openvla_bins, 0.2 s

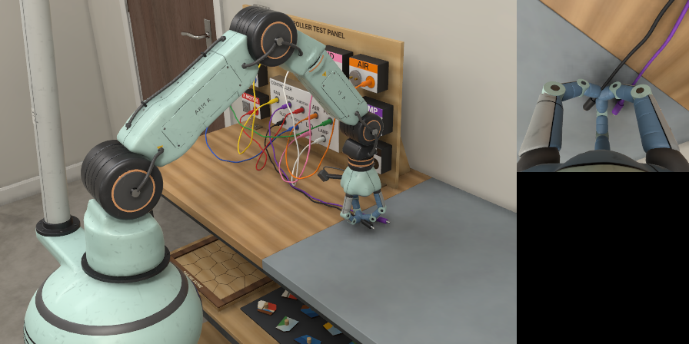R 247 118 1523, 7 89 46, 75 -35 56, 0, tips 0 -10 131, 0 0 131, -9 4 130. Base. Camera 828, -7 -89 -45

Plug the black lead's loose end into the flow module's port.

107 116 119 125 112 112 0 128 123 132 134 132 135 123 131 134 128 128 128
